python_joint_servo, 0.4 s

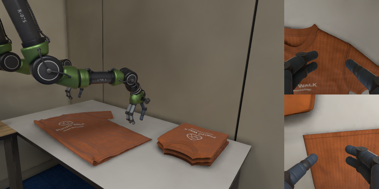R joints 7 12 77 10 -50 164, 603 -270 142, 0 0 -100, -100 -9 0, 51, tips 0 -35 145, 12 33 147, -12 33 146. L joints 16 5 85 9 -51 166, 547 342 141, -1 -1 -100, 100 10 -1, 51, tips 0 34 145, 12 -33 146, -12 -33 146. Torso joints 791. Base. Camera -35 -1009 510, 65 72 -24, 75 -66 4
right.servo_j([0.123, 0.206, 1.336, 0.180, -0.864, 2.858])
right.gripper.move(0.051)
right.move_thumb(0.000, -0.035, 0.145)
right.move_index(0.012, 0.033, 0.147)
right.move_middle(-0.012, 0.033, 0.146)
left.servo_j([0.285, 0.085, 1.487, 0.160, -0.894, 2.898])
left.gripper.move(0.051)
left.move_thumb(0.000, 0.034, 0.145)
left.move_index(0.012, -0.033, 0.146)
left.move_middle(-0.012, -0.033, 0.146)
torso.move(0.791)
base.move(0.000, 0.000, 0.000)

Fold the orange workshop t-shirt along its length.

right.servo_j([0.122, 0.209, 1.323, 0.181, -0.854, 2.857])
right.move_index(0.012, 0.034, 0.147)
right.move_middle(-0.012, 0.034, 0.147)
left.servo_j([0.285, 0.087, 1.475, 0.162, -0.884, 2.895])
left.move_middle(-0.012, -0.034, 0.147)
torso.move(0.776)
